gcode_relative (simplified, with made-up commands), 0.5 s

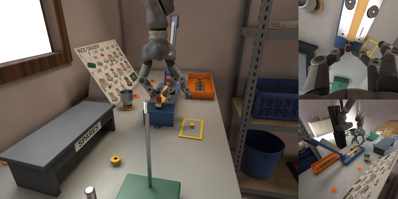R 520 -214 127, 0 0 -100, -99 -12 0, 21, tips 0 -24 176, 30 96 176, 0 21 177, -30 98 175. Base. Camera 482 397 356, 11 -91 -39, -99 -11 -4

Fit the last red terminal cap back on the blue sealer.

G91 G1 X1.5 Y0.2 Z3.0 A0.0 B0.0 C0.0 S25.4
M100 (index) 0.0 20.2 -14.3
M100 (middle) 0.0 1.7 1.0
M100 (ring) 0.0 19.0 -14.3
